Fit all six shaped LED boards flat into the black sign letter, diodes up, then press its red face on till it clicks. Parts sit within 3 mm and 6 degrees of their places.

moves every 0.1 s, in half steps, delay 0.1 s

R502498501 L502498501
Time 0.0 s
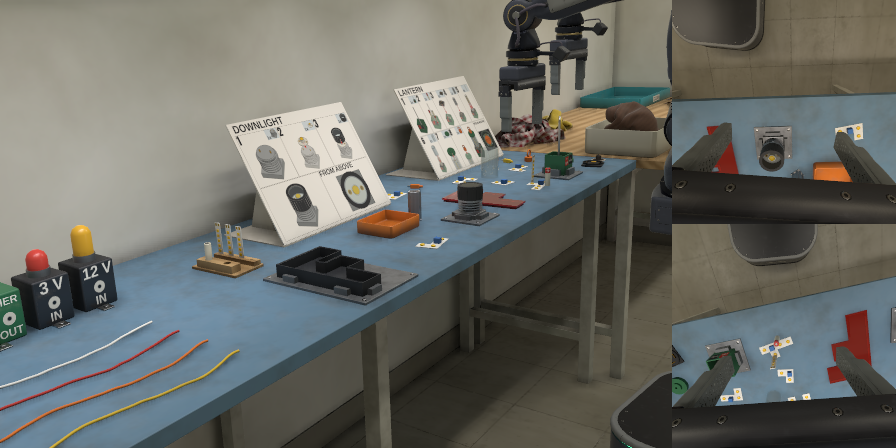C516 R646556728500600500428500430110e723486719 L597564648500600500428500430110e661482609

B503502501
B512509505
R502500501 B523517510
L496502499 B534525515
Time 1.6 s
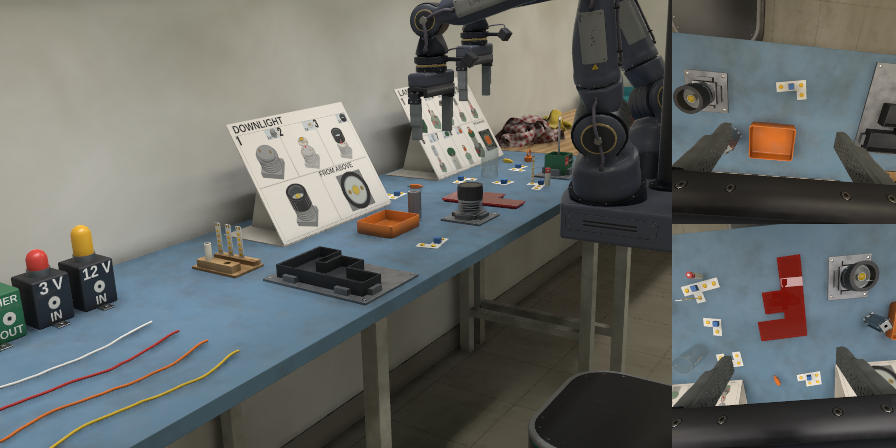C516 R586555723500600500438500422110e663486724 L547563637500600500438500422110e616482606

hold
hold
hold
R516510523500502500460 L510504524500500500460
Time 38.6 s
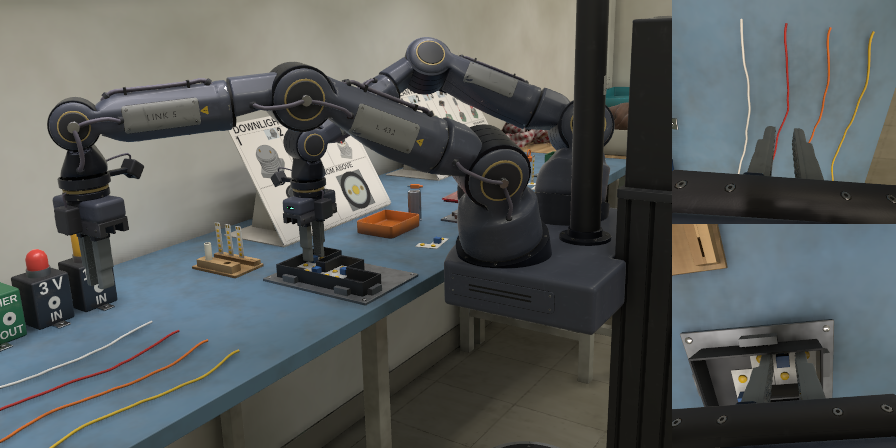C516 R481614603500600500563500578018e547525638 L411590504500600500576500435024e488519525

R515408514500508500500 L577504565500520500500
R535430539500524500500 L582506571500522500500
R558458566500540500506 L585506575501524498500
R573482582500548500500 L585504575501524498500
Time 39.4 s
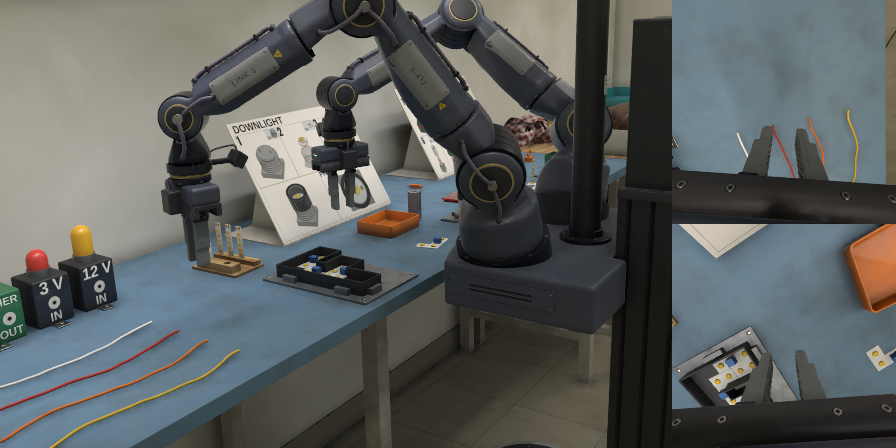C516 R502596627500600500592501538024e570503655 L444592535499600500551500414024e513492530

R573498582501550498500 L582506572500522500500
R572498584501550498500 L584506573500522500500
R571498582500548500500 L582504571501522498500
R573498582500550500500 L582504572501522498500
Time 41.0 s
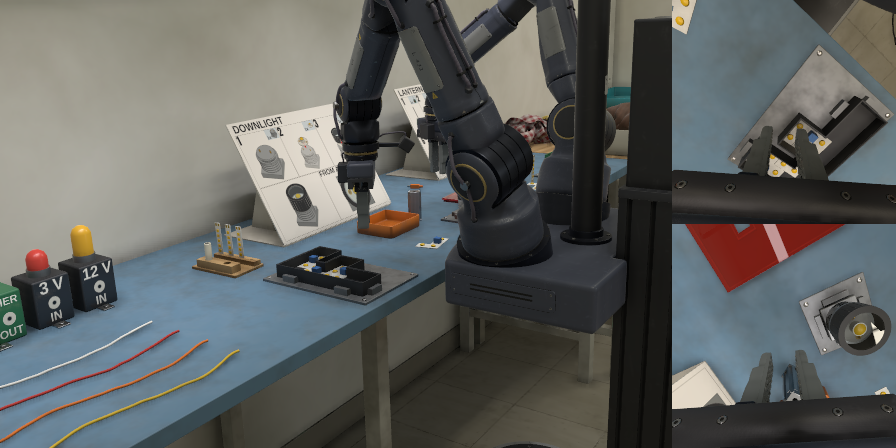C516 R562596700500600500543500410024e615490667 L512599598499600500486499401024e523485545

R573500582500550500500 L580508572502522499500
R571500582500550500500 L580508572502522501500
R571498580501550498500 L580506572500522500500
R571498580501550498500 L580508570501522498500
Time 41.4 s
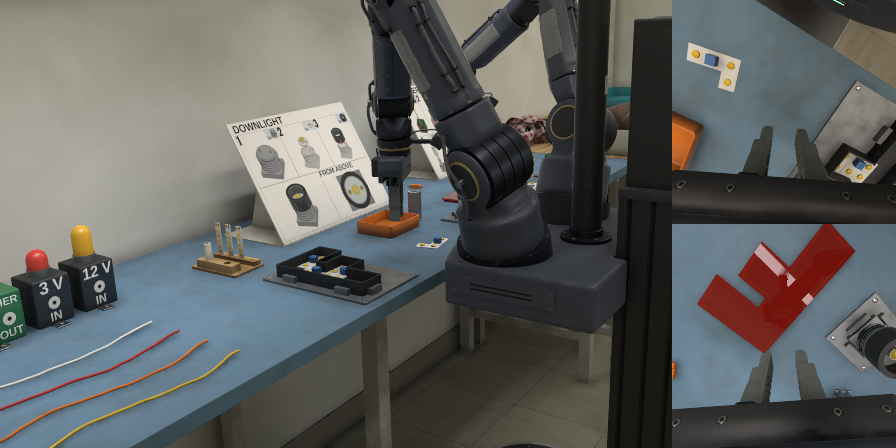C516 R577596718500600499507499400024e618492670 L529601614499600500470499405024e523487562

R569498579502548501500 L577512567502522499500
R571498580502550501500 L570524561502520501500
R571498580500550500500 L558536551500518500500
R573498582501550498500 L537542531
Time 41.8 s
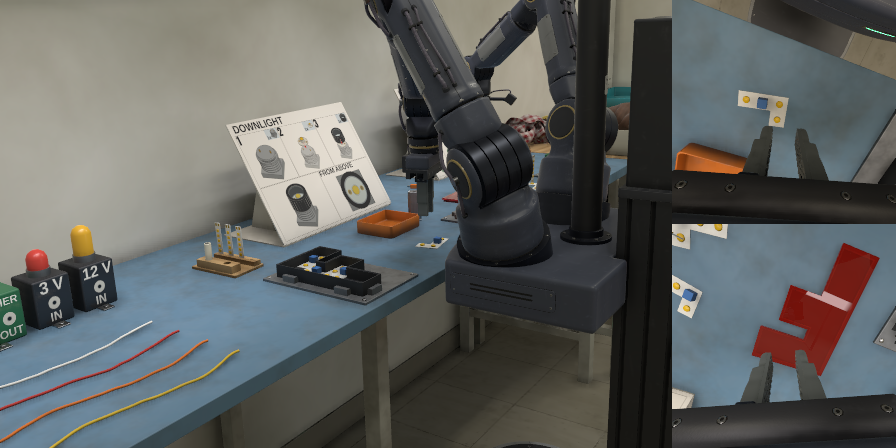C516 R592596736500600500470500405024e619496677 L545605629499600500455499410024e526492579

R571500582502550499500 L516536511502504499500
R568506577502548501500 L504520501
R565518572500546500500
R550544558500536500500 L499500498500500500500
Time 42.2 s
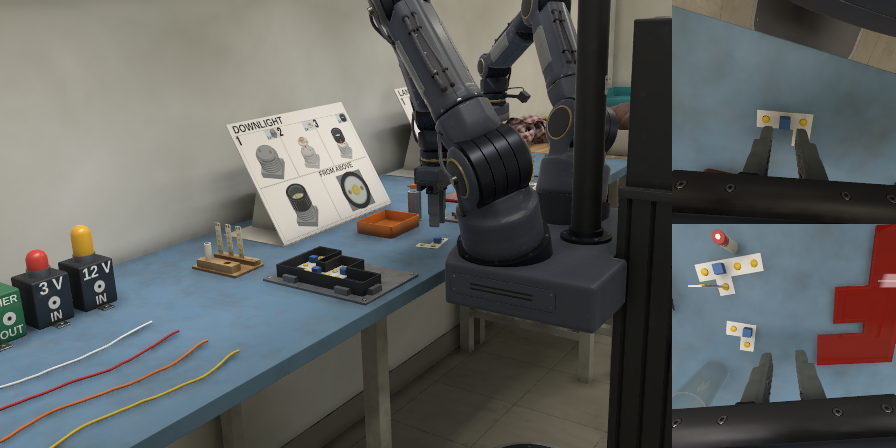C516 R607598754500600500437499422024e618506686 L548611632500600500452500412024e527494584

R535562539502526499500 L499498498
R518558517502512499500
R507542504502504501500
R501522498
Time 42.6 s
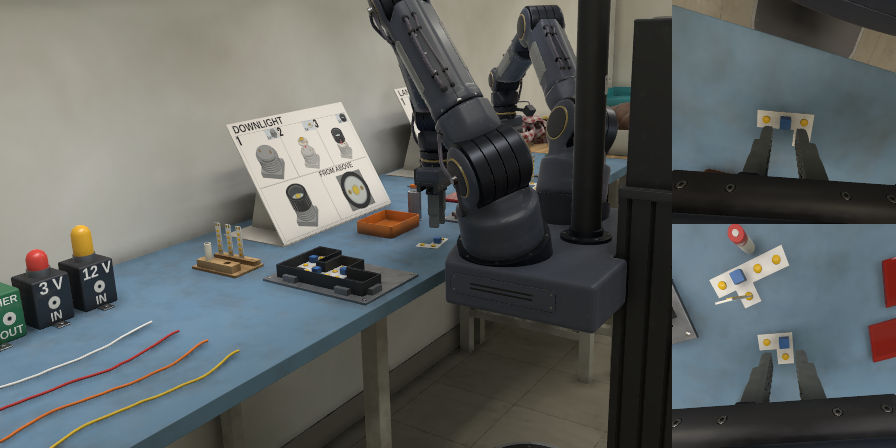C516 R613610762500600500426500433024e618514693 L548611632500600500452500412024e527494584

hold
hold
hold
hold
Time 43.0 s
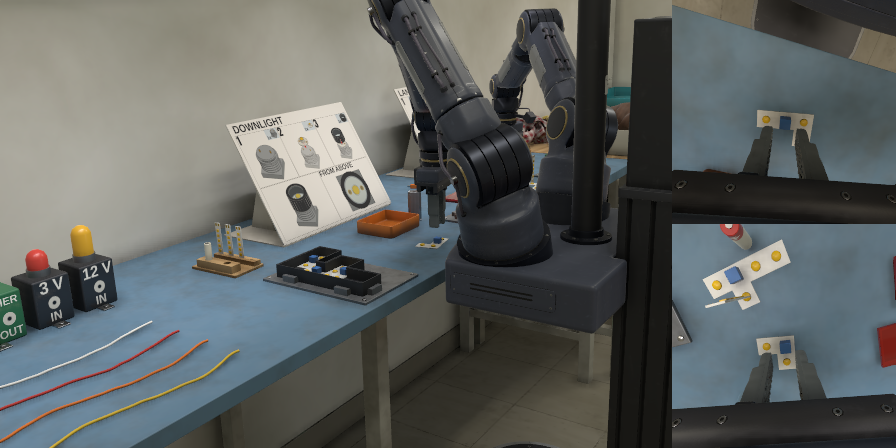C516 R613611762500600500425500433024e618514693 L548611632500600500452500412024e527494584

hold
L499500496
R497496495
L499500496
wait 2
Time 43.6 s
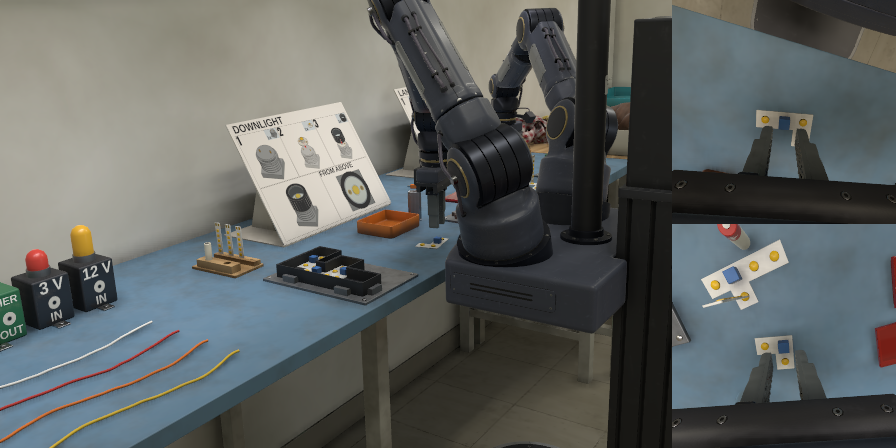C516 R613611762500600500425500433024e618514693 L548612632500600500452500412024e527494584

R501518498 L501518496
R501536496 L501538496
R501542498 L501542498e497522532
R501532498 L501534498
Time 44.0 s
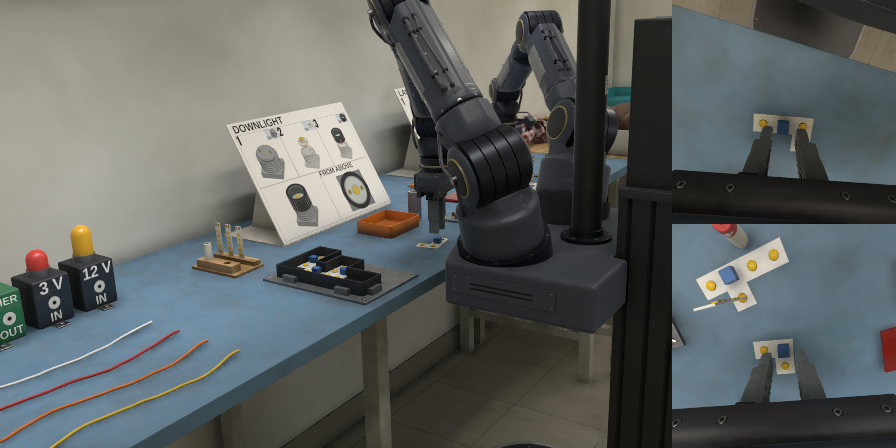C516 R613617762500600500425500433024e618517695 L548617632500600500452500412024e527497589

R501516498 L501518496
hold
hold
R499498498500500500483 L501500498500500500483
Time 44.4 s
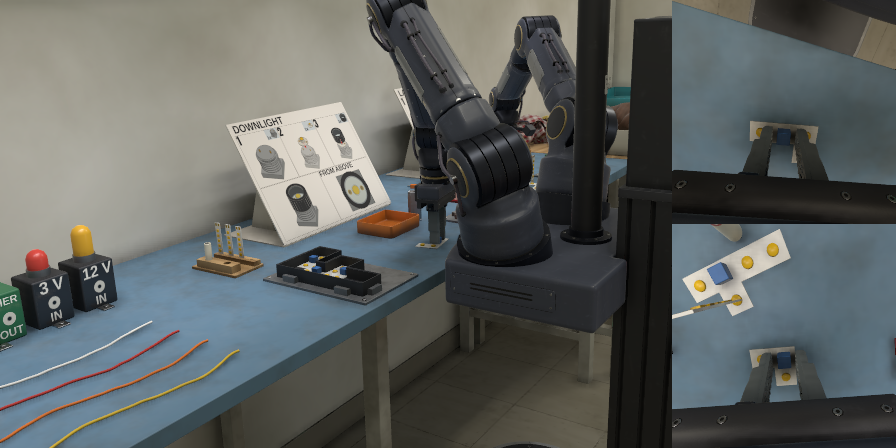C516 R613620762500600500425500433024e618518696 L548620631500600500452500412024e527498591

hold
hold
hold
hold
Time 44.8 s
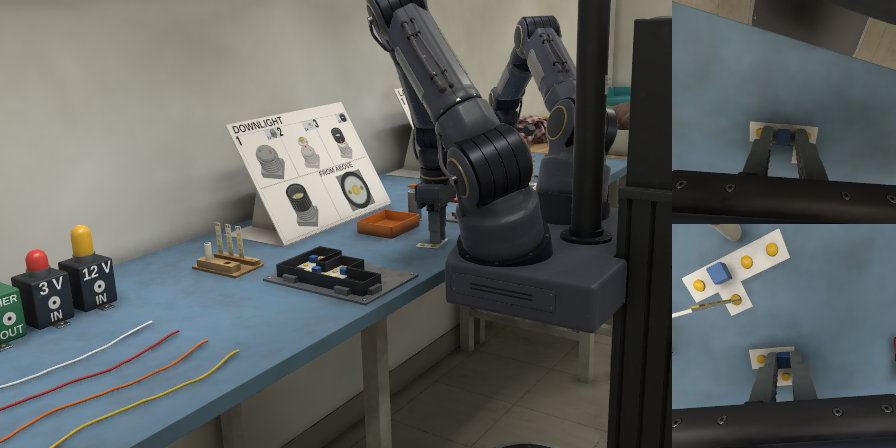C516 R613620762500600500425500433013e617518696 L548620631500600500452500412014e527498591

hold
hold
hold
L499470498
L497440497500502500500
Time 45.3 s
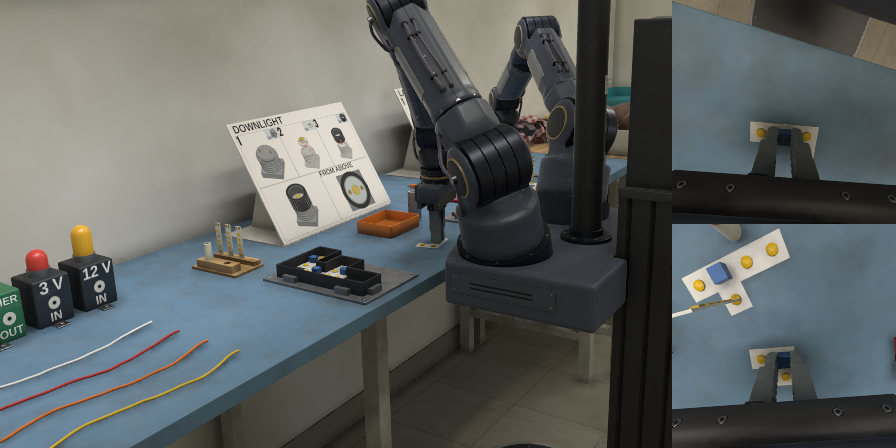C516 R613620762500600500425500433013e617518696 L548618631500600500452500412013e527497589

L486418490500510500500
L469414479500522500500
L441442459500540500500
L418474444500556500500
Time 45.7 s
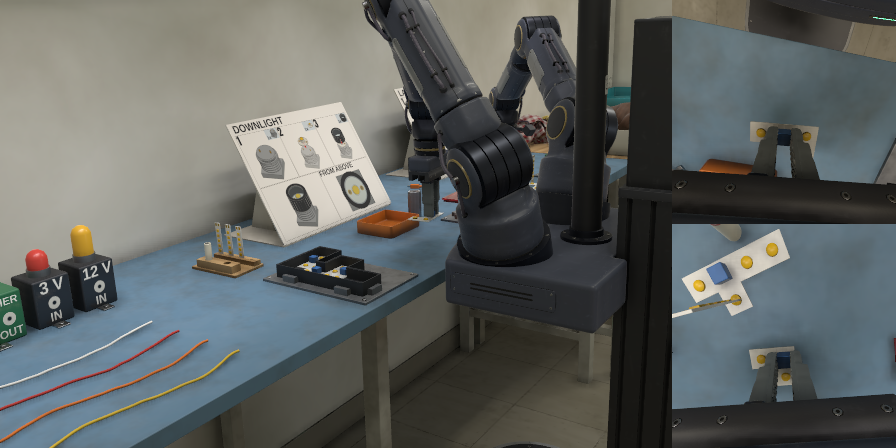C516 R613620762500600500425500433013e617518696 L541602627500600500438500421013e522491572

L407492439500564500500
L403498438498566499500
L403500438498566499500
L405500438500566500500e468510427
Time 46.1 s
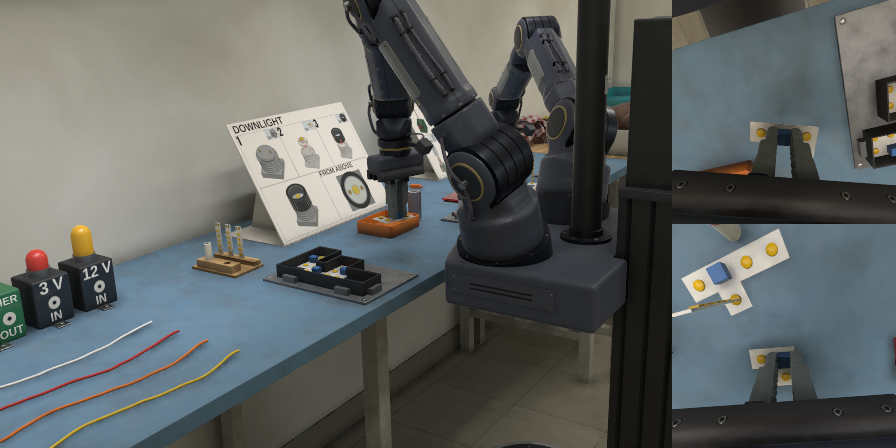C516 R613620762500600500425500433013e617519696 L521602614501600500409501458013e514491556

L404498436502566501500e475510427
L405498438500564500500
L403498438499566502500
L405500438499566502500
